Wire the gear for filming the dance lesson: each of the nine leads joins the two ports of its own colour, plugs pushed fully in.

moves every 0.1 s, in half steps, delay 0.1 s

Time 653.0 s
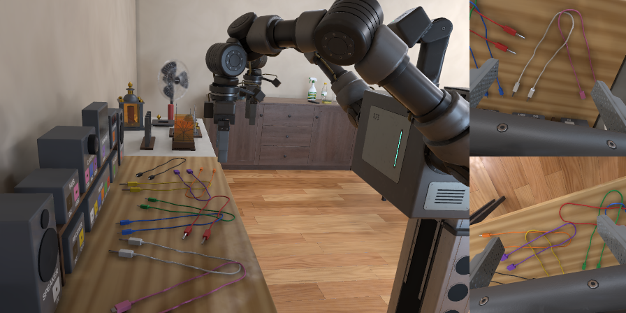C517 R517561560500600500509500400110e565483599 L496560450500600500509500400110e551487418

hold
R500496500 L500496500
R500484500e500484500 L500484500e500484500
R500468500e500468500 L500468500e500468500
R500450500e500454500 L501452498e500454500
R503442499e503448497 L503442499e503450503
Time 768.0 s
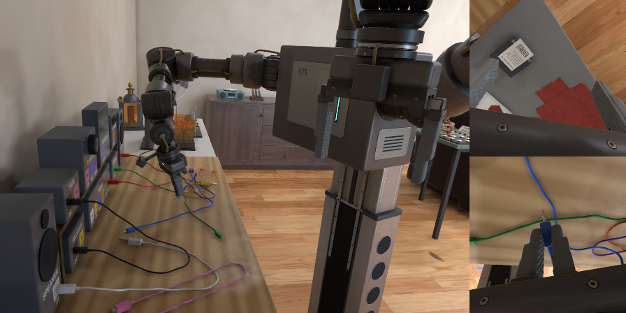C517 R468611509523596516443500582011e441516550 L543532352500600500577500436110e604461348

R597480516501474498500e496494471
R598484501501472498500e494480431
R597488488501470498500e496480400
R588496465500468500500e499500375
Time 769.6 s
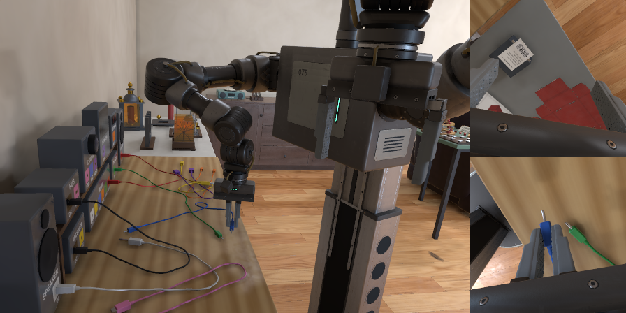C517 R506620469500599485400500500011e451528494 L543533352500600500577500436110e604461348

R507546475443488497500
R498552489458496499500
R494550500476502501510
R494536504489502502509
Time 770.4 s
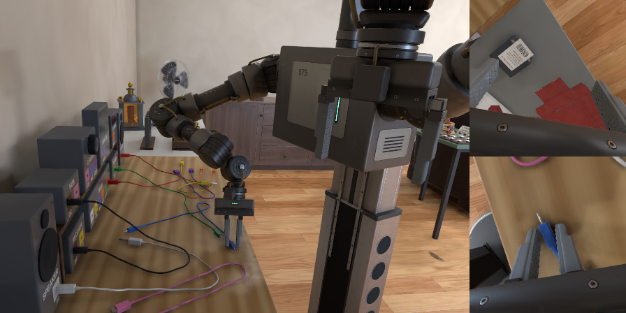C517 R507632465502590456400499494020e449556528 L543533352500600500577500436110e604461348

R499430515
R499432513
R500464506
hold
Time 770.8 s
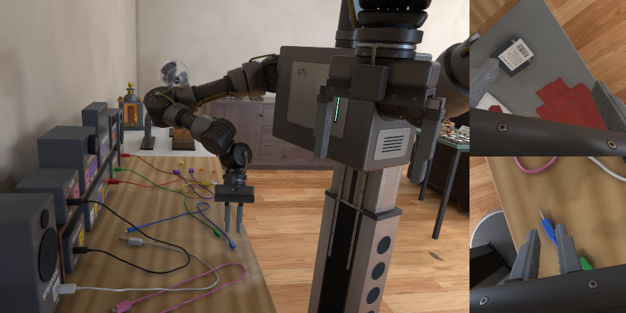C517 R507621468502590456400499494020e446545522 L543533352500600500577500436110e604461348

hold
hold
hold
R486482497494490498506
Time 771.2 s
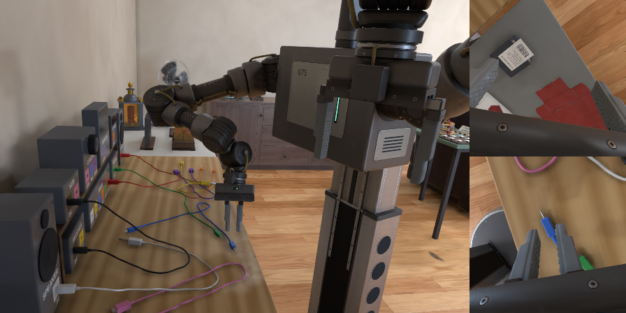C517 R506621468502590456400500494020e446545521 L543532352500600500577500436110e604461348

R471466493488478498500
R457466501482464497500e492502664
R453480516476456495500e511506682
R460496538473452492500
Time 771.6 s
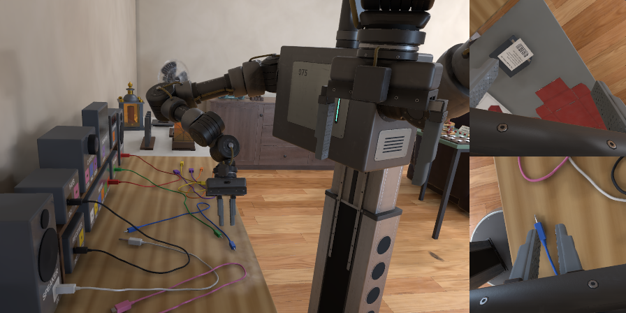C517 R501617467511586451403500478020e445545538 L543533352500600501577500436110e604461348

R471506558472450489500
R484520563478458491500
R494528554483470494500
R500524532491484496500
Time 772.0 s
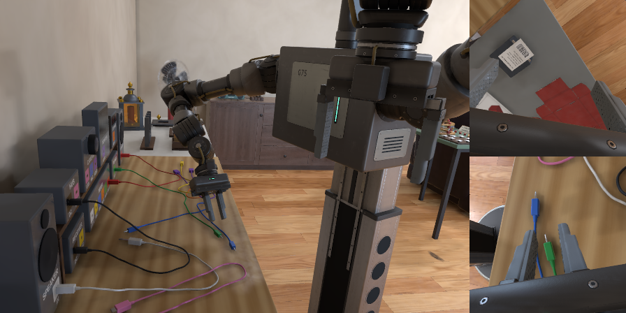C517 R496619479533576444414500449026e452546573 L543532353500600500577500436110e604461348

hold
hold
hold
R502500501
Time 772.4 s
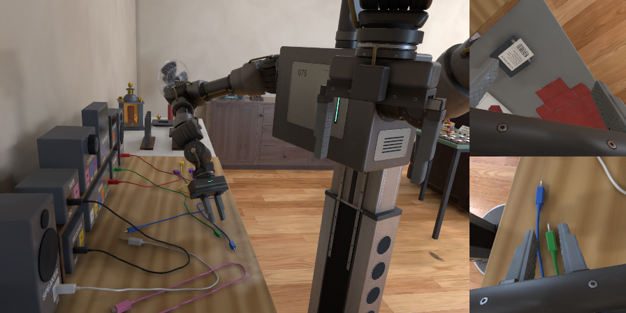C517 R496621480536574443416499446026e453546575 L543533352500600500577500436110e604461348

hold
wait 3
R502516501501500498500
R501534503
R501544503
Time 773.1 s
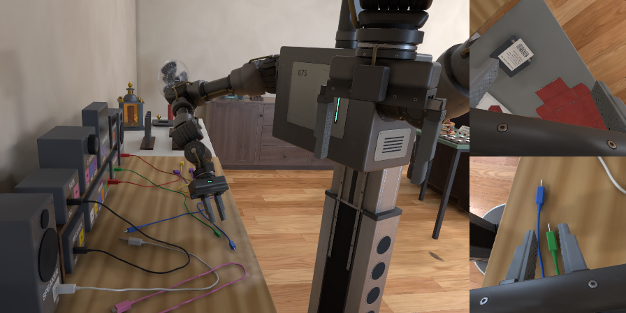C517 R496623481536574444416500446026e454548575 L543532352500600500577500436110e604461348

R499540502
R500534500
R500526500
R500516500
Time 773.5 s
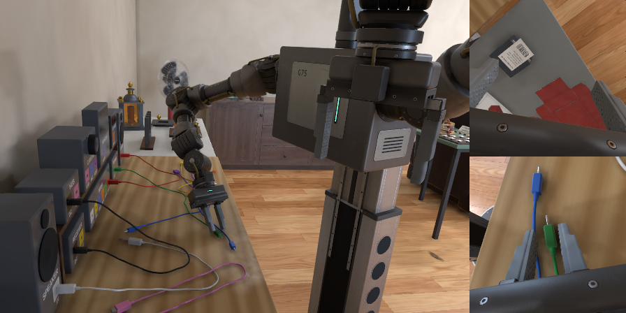C517 R496630481536574444416500446026e455552574 L543532352500600500577500436110e604461348

hold
R500506500500500500474
hold
hold
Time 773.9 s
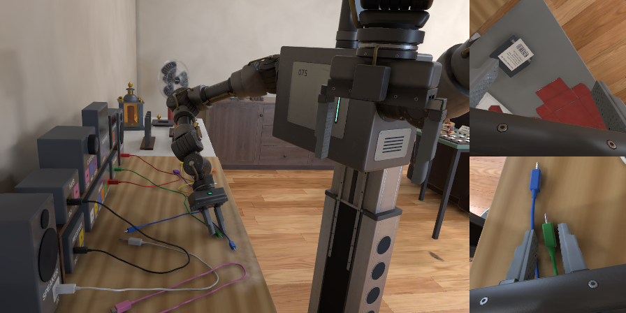C517 R496631481537574444416501446021e455552574 L543532352500600500577500436110e604461348

R494506498501502503500
hold
hold
R485472501503506503500
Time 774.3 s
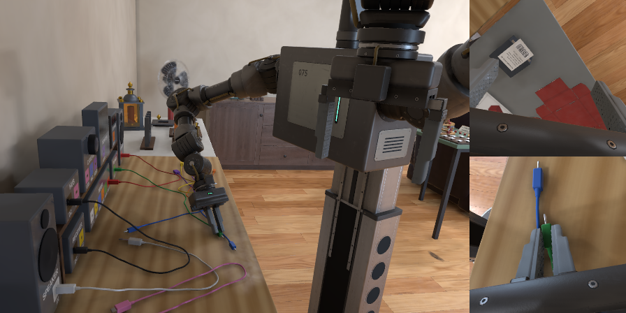C517 R497631481537574444416501446011e455552574 L543532352500600500577500436110e604461348

R473442504507516505500e490456515
R447426516513534505500e491438529
R423436528518550503500e496434537
R402452537520560503500
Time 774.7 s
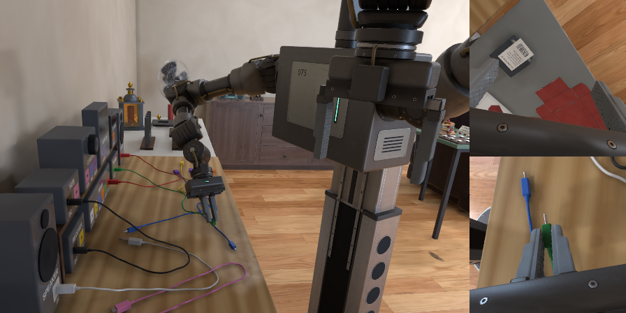C517 R487620484524579444407502464011e454542579 L543533352500600500577500436110e604461348

R397466544520564503500
R396478548516566504500
R396482552513568505500
R396486559510568506500
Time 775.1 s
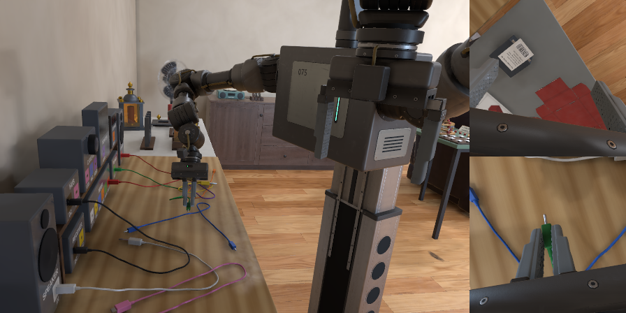C517 R467614493498585448400502507011e456534587 L543533352500600500577500436110e604461348

R399490562508566507500
R399494566503568508500
R401496569501568509500
R401498573498568510500e520484531
